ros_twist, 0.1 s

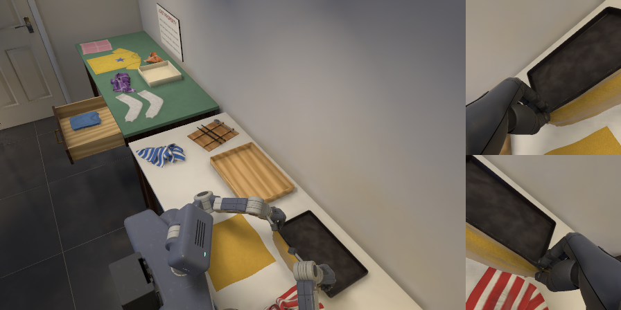R 515 -143 923, 0 0 -100, 100 0 0, 0, tips 14 40 125, 22 51 126, 4 50 126, -13 47 122, -27 49 109. L 515 143 931, 0 0 -100, -100 0 0, 0, tips 15 -47 123, 22 -56 127, 5 -48 124, -12 -47 122, -27 -49 109. Base. Camera -98 -538 2159, 37 65 -66, 87 -49 0

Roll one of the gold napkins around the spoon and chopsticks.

right_twist: {linear: {x: 0.000, y: 0.004, z: 0.001}, angular: {x: 0.00, y: 0.00, z: 0.00}}
right_gripper: {position: 0.000}
right_thumb: {thumb_x: 0.000, thumb_y: 0.000, thumb_z: 0.000}
right_index: {index_x: 0.000, index_y: 0.000, index_z: 0.000}
right_middle: {middle_x: 0.000, middle_y: 0.000, middle_z: 0.000}
right_ring: {ring_x: 0.000, ring_y: 0.000, ring_z: 0.000}
right_little: {little_x: 0.000, little_y: 0.000, little_z: 0.000}
left_twist: {linear: {x: 0.000, y: 0.004, z: 0.000}, angular: {x: 0.00, y: 0.00, z: 0.00}}
left_gripper: {position: 0.000}
left_thumb: {thumb_x: 0.000, thumb_y: 0.000, thumb_z: 0.000}
left_index: {index_x: 0.000, index_y: 0.000, index_z: 0.000}
left_middle: {middle_x: 0.000, middle_y: 0.000, middle_z: 0.000}
left_ring: {ring_x: 0.000, ring_y: 0.000, ring_z: 0.000}
left_little: {little_x: 0.000, little_y: 0.000, little_z: 0.000}
cmd_vel: {linear: {x: 0.000, y: 0.000}, angular: {z: 0.00}}
